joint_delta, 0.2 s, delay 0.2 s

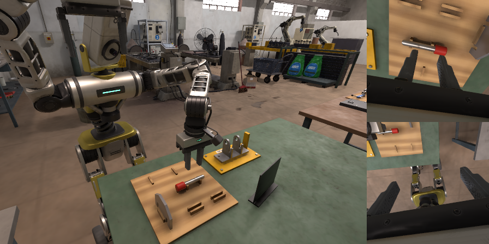R joints 153 10 -120 55 -32 115 -138, 391 -98 491, 0 0 -100, 0 -100 0, 110. L joints 108 20 -113 74 112 -79 41, 526 105 131, 0 0 -100, -13 -99 0, 36. Torso joints 389. Base. Camera 891 -241 534, -70 57 -44, 63 78 2

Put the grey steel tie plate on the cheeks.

R500501500501500499501500 L463338517329522479501503 B500500500
